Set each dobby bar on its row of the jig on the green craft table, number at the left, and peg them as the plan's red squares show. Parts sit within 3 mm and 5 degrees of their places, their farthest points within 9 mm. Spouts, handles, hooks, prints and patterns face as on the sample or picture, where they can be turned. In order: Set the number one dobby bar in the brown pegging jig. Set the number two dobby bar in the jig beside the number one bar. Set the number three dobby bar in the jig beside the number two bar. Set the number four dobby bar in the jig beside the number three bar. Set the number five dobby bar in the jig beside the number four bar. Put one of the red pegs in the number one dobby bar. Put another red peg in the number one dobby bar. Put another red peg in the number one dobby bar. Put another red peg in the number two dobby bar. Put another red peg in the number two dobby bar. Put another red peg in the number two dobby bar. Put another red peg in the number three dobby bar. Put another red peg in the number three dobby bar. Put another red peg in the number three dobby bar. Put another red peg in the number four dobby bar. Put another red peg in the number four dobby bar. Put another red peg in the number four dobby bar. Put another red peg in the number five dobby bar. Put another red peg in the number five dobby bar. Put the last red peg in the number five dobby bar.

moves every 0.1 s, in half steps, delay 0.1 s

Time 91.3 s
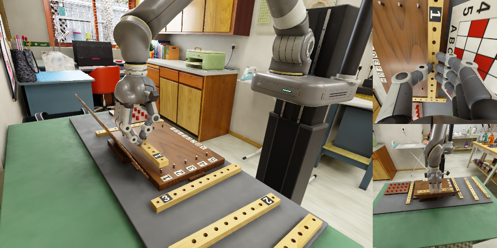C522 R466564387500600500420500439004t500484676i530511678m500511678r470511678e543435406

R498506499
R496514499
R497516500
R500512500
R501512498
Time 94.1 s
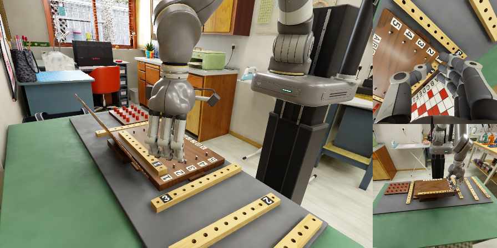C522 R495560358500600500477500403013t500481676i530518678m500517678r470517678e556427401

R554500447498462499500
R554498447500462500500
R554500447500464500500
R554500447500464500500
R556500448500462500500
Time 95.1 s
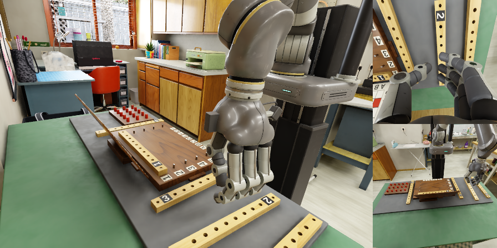C522 R525562329499600500546500411013t500481676i530518678m500517678r470517678e566429394

R520556480498486499500
R508550494
R500536500
R499522502
R499510502
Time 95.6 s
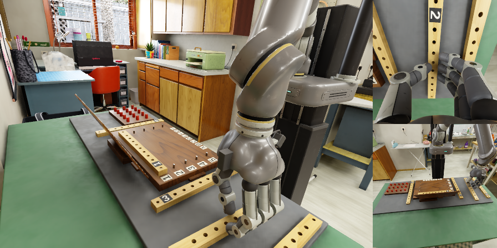C522 R529575325500600500554500416013t500481676i530518678m500517678r470517678e564437387

R500504503500500500500
R502502501
hold
Rt500503500i500496500m500497500r500496500
R500504500t500504500i500495500m500496500r500495500
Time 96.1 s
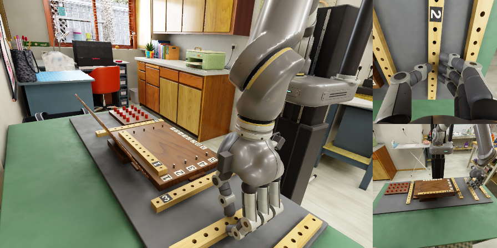C522 R529576325500600500554500416013t500481675i530517678m500517678r470517678e563437387

Ri500495500m500496500r500495500
R501504498t500504500i500495500m500496500r500495500
Rt500504501i500495500m500496501r500494500
R500506500t500499501i500494500m500496501r500494500
Rt500499500m500495500
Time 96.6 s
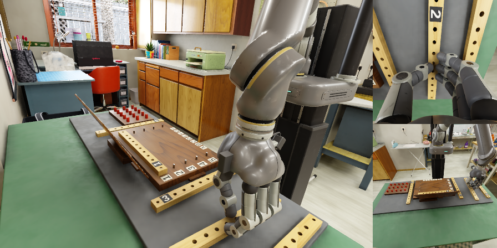C522 R529576325500600500554500416004t500484676i530512679m500512678r470512679e564437387

Rt500505497i500497498m500498498r500497498
R497506503t500514494i500494497m500495497r500494497
R497492503t500522490i500491495m500491495r500490495
R499474504t500523490i500489495
R499444507500504500500e518466519
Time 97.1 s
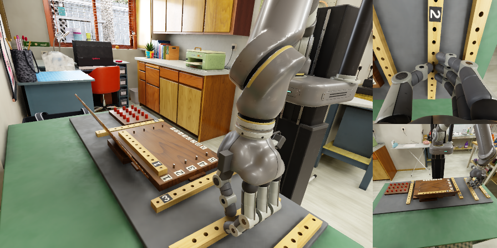C522 R529574325500600500554500416004t500483676i530511678m500511678r470510678e564437387

R498426517500508500500
R496438541500518500500m500489495
R492462564500530500500
R487484576501534498500
R484496576501536498500
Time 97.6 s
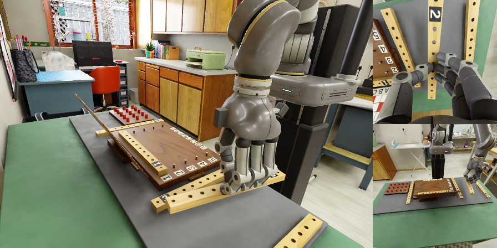C522 R527560336500600499539499408004t500484676i530511678m500511678r470511678e568425396

R480500575501538498500
R474498575502536501500
R470500574502536501500
R465500573500536500500
R461500569501536498500
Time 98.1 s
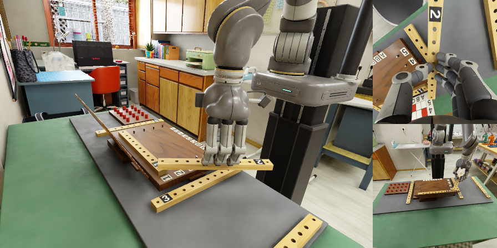C522 R521560357500600500504500400004t500484676i530511678m500511678r470511678e568419404

R458500567501536498500
R452500561500536500500e489498512
R447498560502536501500
R444498555502536501500
R440500551500536500500
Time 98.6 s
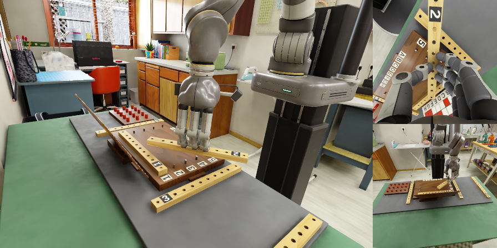C522 R507560375500600500469500405004t500484676i530511678m500511678r470511678e564418409

R437500548500536500500
R434500546502536501500
R430500540502536501500
R432500536500536500500
R430500532500536500500
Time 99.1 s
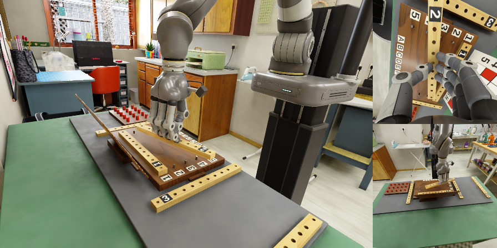C522 R489560387500600500439500421004t500484676i530511678m500511678r470510678e556421410

R434502527500532500500
R449508519499524502500
R464512514499518502500
R481514507502510501500
R490514502502504501500
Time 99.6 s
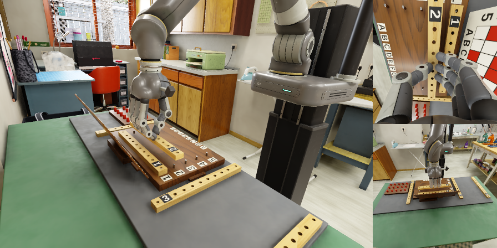C522 R475562393500600500421500439004t500484676i530511678m500511678r470511678e548427410

hold
R500502500
hold
hold
R498506499
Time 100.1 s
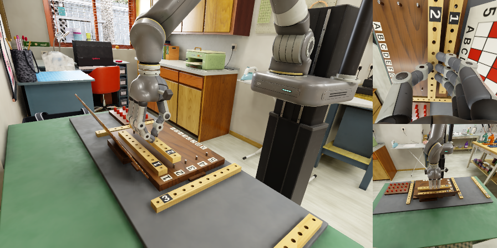C522 R474564393500600500421500439004t500484676i530511678m500511678r470511678e546429409

R498512499
R499514502
R500512500
R500514500
R500516500
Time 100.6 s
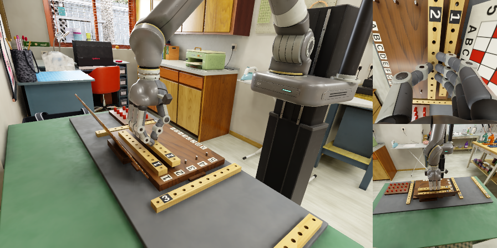C522 R474567393500600500421500439004t500484676i530511678m500511678r470511678e545431408

R500514500
R500510500
R500506500
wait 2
Rt500520491i500490496m500491496r500490496
R500500500t500511495i500497498m500497498r500497498
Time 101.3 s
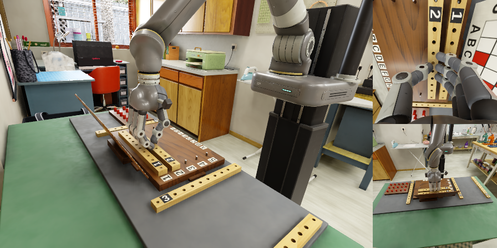C522 R474570393500600500421500439004t500484676i530511678m500511678r470511679e543432407

Rt500501498i500504499m500504499r500504499
R500496500t500497500i500506500m500506500r500506500
R500484500t500496500i500506500m500506500r500507500e508492499
R501470498500502500500r500504500e516486500
R509462492498510499500e524480500
R519460485498520499500
R525470477500528500500
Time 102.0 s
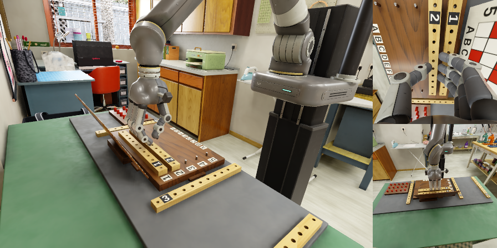C522 R475565392500600500419500442013t500481676i530517678m500517678r470517678e547429407

R529484472500534500500
R532494472500536500500i500499500m500499500
R531498474500536500500
R532500472501536498500
R531500471501536498500
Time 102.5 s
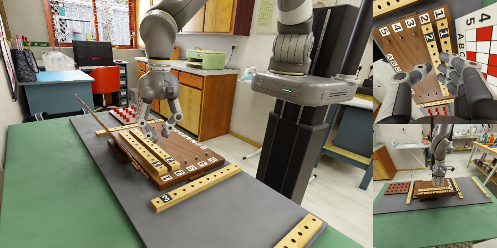C522 R483560385500600499405500470014t500480676i530517678m500517678r470517678e556426403

R532500469500536500500
R532500472500536500500
R532500472500536500500
R532500472500534500500
R532500472500534500500
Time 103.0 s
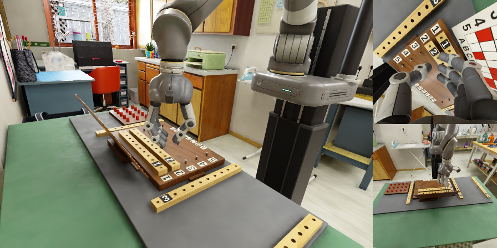C522 R492560377500600500400500505013t500480676i530517678m500517678r470517678e564427397

R532500472500536500500
R531500474500536500500
R532500472500536500500
R531500471500536500500
R531500471500534500500e537512476
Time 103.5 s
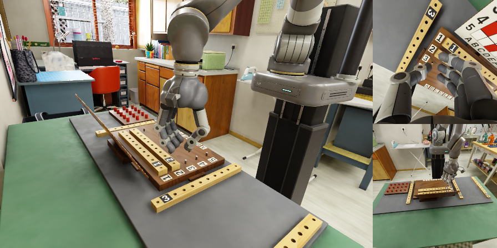C522 R501560369500600500408500539013t500480676i530517678m500517678r470517678e573427392

R531500471500534500500
R532502472500536500500
R532506472500536500500
R531514474500534500500
R525534477500528500500
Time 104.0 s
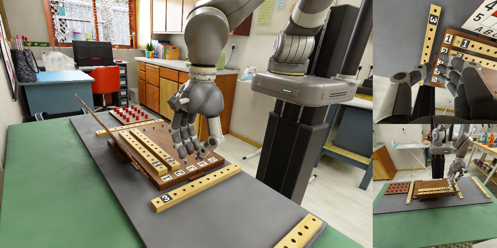C522 R509561361500600500427500568013t500480676i530517678m500517678r470517678e583430386

R520554483500522500500
R511556491500512500500
R503548497
R499534502
R500520500
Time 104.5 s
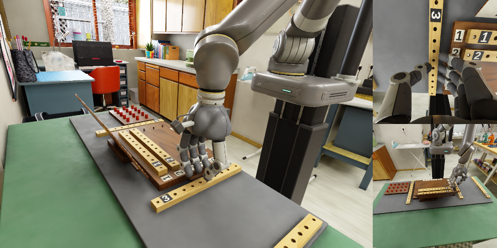C522 R514573357500600501439499579013t500480676i530517678m500517678r470517678e584438379

R500510500
hold
hold
hold
Rt500503500i500496500m500496500r500496500
R500504503t500504500i500495500
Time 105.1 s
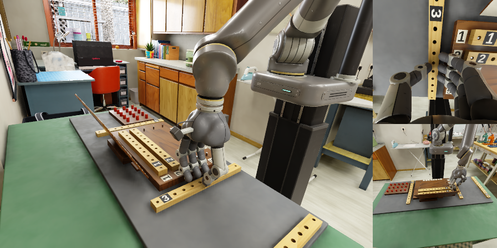C522 R514576357500600500439500579012t500481675i530517678m500517678r470517678e583439378

Rm500496500r500496500
Rt500504500i500495500m500495500r500495500
Rt500504500i500495500m500495500r500495500
Rt500504500i500494500m500495500r500495500
Rt500499500m500495500r500494500
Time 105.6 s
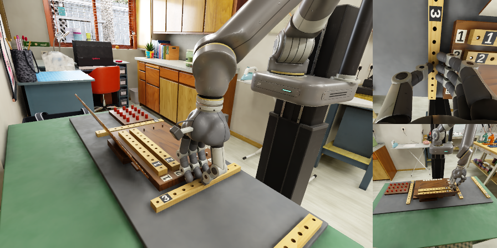C522 R513576357500600500439500579005t500484676i530512679m500512678r470512678e583439378

R500504500t500507497i500496498m500496498r500496498
R502492501t500515493i500493496m500493496r500493496
R502472501t500523490i500490495m500490495r500491495
R497442503500496500500t500522489
R494424510500490500500
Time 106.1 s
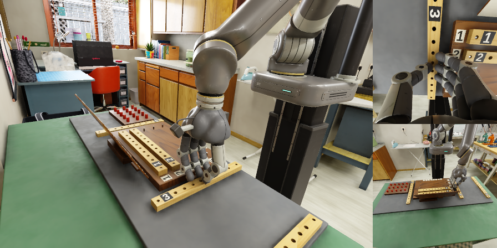C522 R514573357500600500439500579004t500483676i530510678m500510678r470510678e584437379

R484440521500480500500
R477466530501470498500
R473486534501464498500
R473496534500462500500
R474500536500462500500e470490519
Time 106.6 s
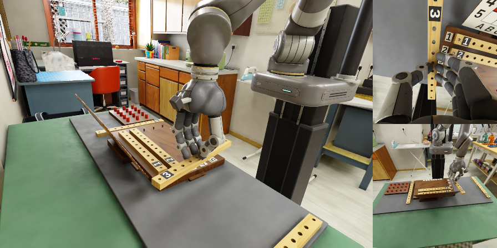C522 R509560363500600500423500564004t500483676i530510678m500510678r470510678e581428388

R474500536500462500500e471492518
R474500536500462500500
R474498536500464500500
R474498536500464500500
R474500536500462500500
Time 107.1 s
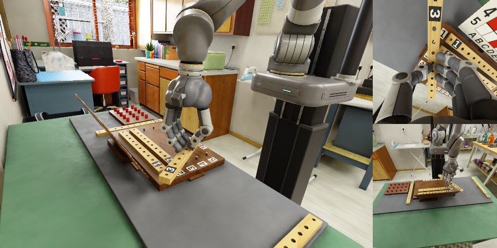C522 R502560373500600500405500532004t500483676i530510678m500510678r470510678e573425394

R474500536500462500500
R471498536500462500500
R473498534500462500500
R474500536500464500500
R474500536500464500500
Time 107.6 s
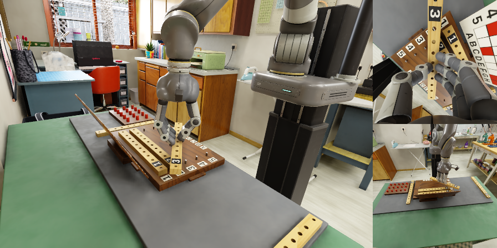C522 R494560383500600500400500495004t500483676i530510678m500510678r470510678e564423401

R474500536500462500500
R474498536500462500500
R474498536500462500500
R475500534500464500500
R475502531500466500500
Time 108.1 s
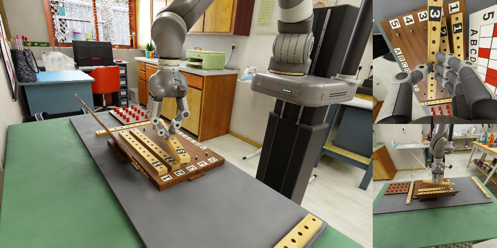C522 R487560393500600500409500460004t500483676i530510678m500510678r470510678e556422409

R480506525500474500500
R487512518500482500500
R494516510500488500500
R496516505
hold
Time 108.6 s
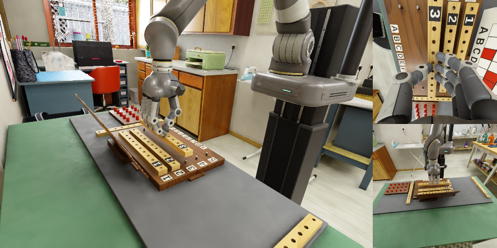C522 R483563399500600500420500440004t500483676i530510678m500510678r470510678e551423413

hold
hold
hold
R500508500
R497514500500498500500
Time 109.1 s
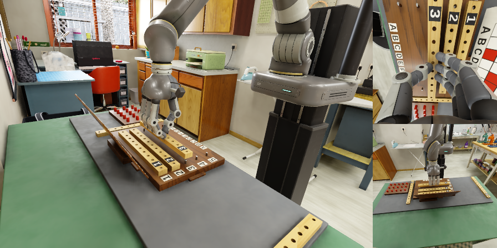C522 R482564399500600500420500440004t500483676i530510678m500510678r470510678e550424412

R497514500
R500512500
R501514498
R500516500e496510486
R500516500e498510487
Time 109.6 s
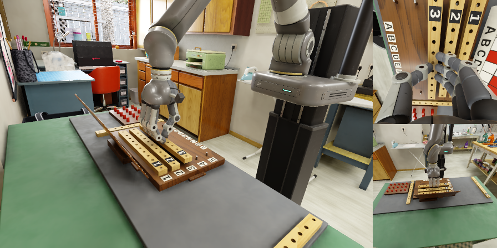C522 R482568399500600500421500439004t500483676i530510678m500510678r470510678e548426412

R500512500e497506495
Re497502500
hold
R500502500
hold
Rt500521490m500490495
Rt500516493i500493497m500494497r500494497
R500500500t500506497i500501498m500501498r500501499
Rt500498500i500506500m500506500r500506500
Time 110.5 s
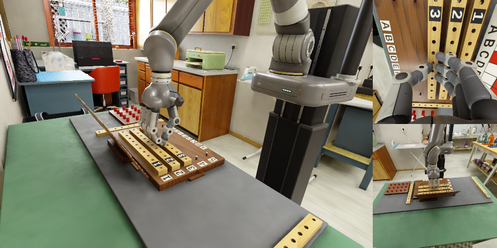C522 R482570399500600500421500439004t500483676i530511678m500511678r470511678e547428410

R500496500t500497500i500507500m500507500r500507500
R500484500t500496501
R503472497500502500500t500497500i500503500m500502500r500502500
R514460481500510500500t500499500
R529458461502520501500
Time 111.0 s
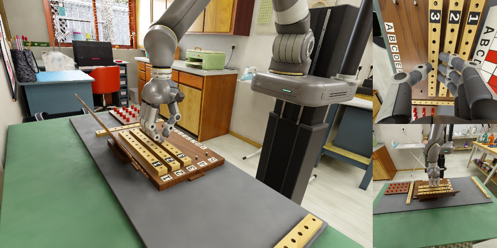C522 R482566399500600500420500440013t500481676i530518678m500517678r470517678e549426411

R541470440502528501500
R546486432501534498500i500499500
R549494429501536498500
R549498429500536500500
R552500428500536500500
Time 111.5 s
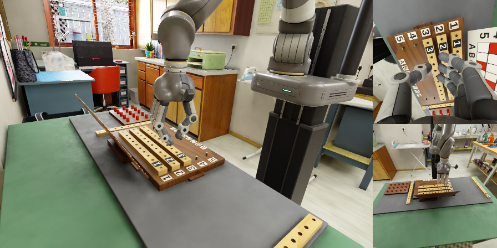C522 R494560381500600500406500467013t500481676i530517678m500517678r470517678e561423404

R552500428500536500500
R549500429500536500500
R549500429498536499500
R549500429498536499500e547514464
R551500430500536500500
